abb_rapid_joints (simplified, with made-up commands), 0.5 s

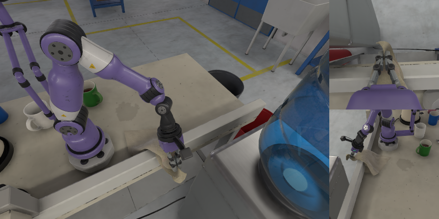R joints 35 11 126 29 29 -128, 170 -256 80, -11 -44 -89, -97 24 0, 2. Camera -4 -369 585, 45 46 -76, 74 -67 4
MoveAbsJ [34.8,11.5,126.1,29.0,29.0,-128.2], v10, fine, tool0;
g_MoveTo 2.3;

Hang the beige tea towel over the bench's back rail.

MoveAbsJ [35.7,13.7,127.0,27.1,26.1,-126.6], v30, fine, tool0;
g_MoveTo 0.0;
